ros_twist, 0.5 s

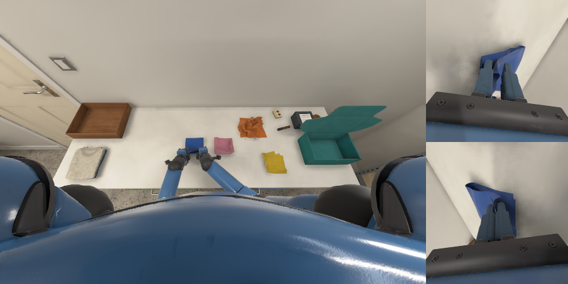R 481 81 31, 68 25 -68, -69 -7 -72, 5. L 473 173 31, 72 -9 -69, 69 7 72, 18. Base. Head 0 63. Camera 93 0 902, 46 0 -89, 0 -100 0

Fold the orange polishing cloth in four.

right_twist: {linear: {x: -0.012, y: 0.000, z: 0.007}, angular: {x: 0.00, y: 0.04, z: 0.00}}
right_gripper: {position: 0.031}
left_twist: {linear: {x: -0.012, y: 0.000, z: 0.007}, angular: {x: 0.00, y: 0.03, z: 0.00}}
left_gripper: {position: 0.028}
cmd_vel: {linear: {x: 0.000, y: 0.000}, angular: {z: 0.000}}
head: {pan: 0.00, tilt: 0.00}
